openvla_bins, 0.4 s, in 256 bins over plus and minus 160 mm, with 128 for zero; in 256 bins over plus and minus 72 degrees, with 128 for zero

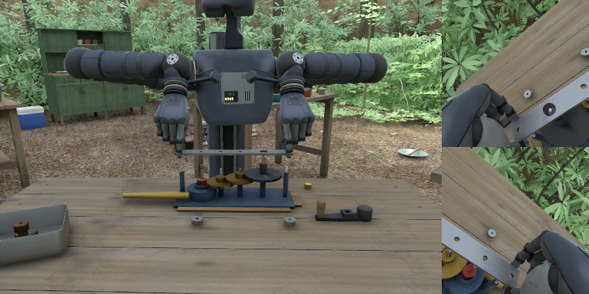R -100 7 815, 1 96 27, -3 27 -96, 14, tips 15 27 124, 16 66 125, 6 45 63, -10 42 56, -22 42 51. L 161 7 805, 1 96 28, 4 -28 96, 14, tips 15 -26 124, 15 -66 125, 6 -45 63, -10 -42 56, -22 -41 51. Base. Camera 360, -1 -96 -27

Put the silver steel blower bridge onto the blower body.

128 135 130 128 128 128 0 128 128 128 128 128 128 128 128 128 128 128 128 128 128 128 128 136 131 128 128 128 0 128 128 128 128 128 128 128 128 128 128 128 128 128 128 128 128 128 128
